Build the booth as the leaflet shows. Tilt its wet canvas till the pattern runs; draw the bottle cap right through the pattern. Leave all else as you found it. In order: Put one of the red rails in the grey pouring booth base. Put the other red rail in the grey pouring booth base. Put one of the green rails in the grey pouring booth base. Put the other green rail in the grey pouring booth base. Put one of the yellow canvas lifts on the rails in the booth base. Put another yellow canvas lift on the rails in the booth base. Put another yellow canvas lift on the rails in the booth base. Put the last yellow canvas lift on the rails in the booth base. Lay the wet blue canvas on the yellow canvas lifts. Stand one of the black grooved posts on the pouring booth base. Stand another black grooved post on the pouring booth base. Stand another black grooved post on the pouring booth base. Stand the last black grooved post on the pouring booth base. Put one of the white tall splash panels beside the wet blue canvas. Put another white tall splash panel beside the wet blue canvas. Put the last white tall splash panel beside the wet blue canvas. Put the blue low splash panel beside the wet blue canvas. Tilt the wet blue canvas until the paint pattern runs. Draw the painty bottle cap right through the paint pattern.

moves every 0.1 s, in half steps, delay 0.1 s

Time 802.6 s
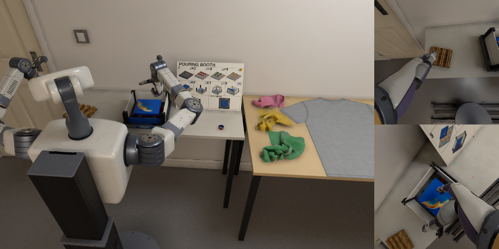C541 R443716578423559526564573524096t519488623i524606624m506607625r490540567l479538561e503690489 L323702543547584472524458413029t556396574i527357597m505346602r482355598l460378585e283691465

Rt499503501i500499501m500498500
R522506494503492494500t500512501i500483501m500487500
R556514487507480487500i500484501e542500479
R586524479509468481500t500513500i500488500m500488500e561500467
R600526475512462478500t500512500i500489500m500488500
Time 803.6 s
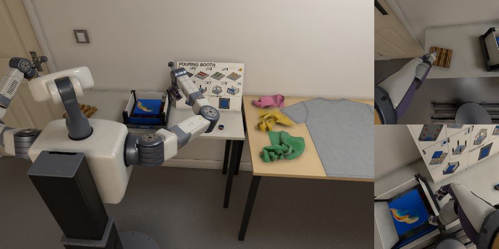C541 R474726569434575505562551560050t515514624i524578625m506580625r490540566l479539560e523691476 L323702543547584472524458413029t556396574i527357597m505346602r482355598l460378585e283691465

R600528473512462476500t500510499i499495499m500495499r500500498l500500498e546498450
R600528473513462477500t500503500i500498500m500498500r500500499l500500499e544498450
R600530473513460477500t501509499i500496499m500495499r500500498l500500498
R601530471512460476500t500497501i500503501m500501501r500500501l500500501
R601530471512460476500i500503500
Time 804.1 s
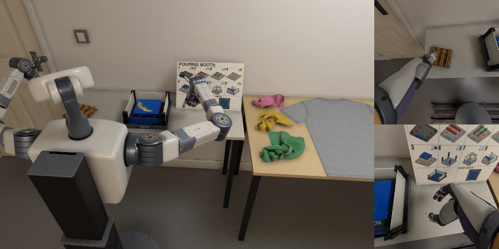C541 R501733561453588494546530584040t515520624i524574625m506576625r490540565l479539559e534691463 L323702543547584472524458413029t556396574i527357597m505346602r482355598l460378585e283691465

R601528471515460475500
R598530471515460475500t500498500
R601530471513462474500
R601530471512462476500
R601530471513460477500e517498464
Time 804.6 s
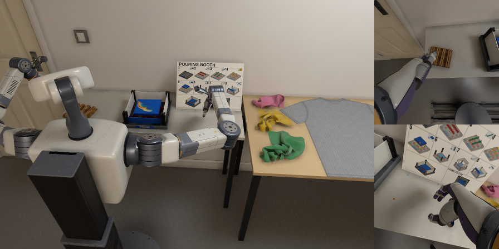C541 R528742554476597492518512598045t515517625i524577625m506577626r490540566l479539560e541692451 L323702543547584472524458413029t556396574i527357597m505346602r482355598l460378585e283691465

R599532470513460477500e514498467
R592534471513464477500
R577540476511468480500
R552532483507478487500
R522516494
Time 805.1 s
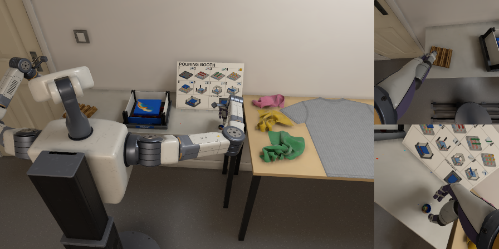C541 R553751546497600499486501599045t515517625i524577625m506577626r490540566l479539560e544694444 L323702543547584472524458412029t556396574i527357597m505346602r482355597l460378585e283691465

R504504498500498497500
hold
hold
R476512508t500506500i500496501m500495500
R458526513
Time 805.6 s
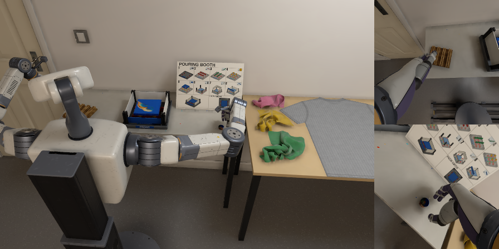C541 R556753545500600500482500598045t515517625i524577625m506577626r490540566l479539560e544694443 L323703543547584472524458413029t556396574i527357597m505346602r482355598l460378585e283691465

R462542511500500500500i500495500m500494500
R482546505t500505500i500493500m500494500
R494534500t500505500i500493500m500494500
R500512500t500505500i500494500m500494500
Rt500505500i500493500m500497500 L500500500
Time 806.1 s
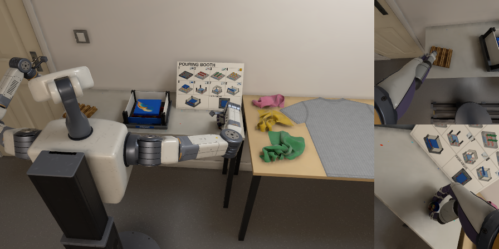C541 R549761547500600500482500598029t515524625i524568626m506568626r490540566l479539560e543698445 L323703543547584472524458413029t556396574i527357597m505346602r482355598l460378585e283691465

Rt500503499i500497499m500498499
Rt501508498i499496499m500497498r500500499l500500499
Rt501512497i499495498m500495498r500500497l500500497
Rt501513497m500495498l501500497
Rt501513497i499493498m500494498r500500497
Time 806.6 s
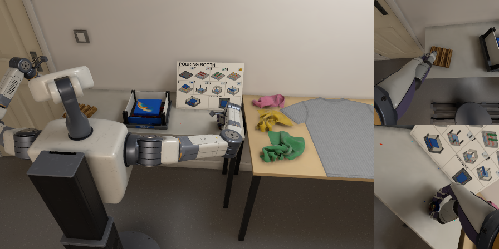C541 R549762547500600500482500598026t515525625i524566626m506567625r490540565l479539559e543698445 L323703543547584472524458413029t556396574i527357597m505346602r482355598l460378585e283691465

R500500500r500500497l501501498
Rl501500498
Rr500500497l500500498
R500480500r499500497l500500498
R500442500
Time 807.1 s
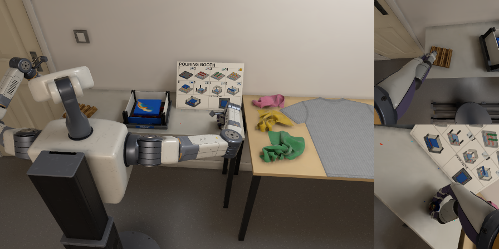C541 R549762547500600500482500598025t515526624i524566626m506566625r491540561l479540555e543698445 L323703543547584472524458413029t556396574i527357597m505346602r482355598l460378585e283691465

R500408500r500501497l500501498
R497390500
R482392502e510462495
R455404507500502500500t502513497r499501499l500501499e507464501
R427430511500504500500e502478507
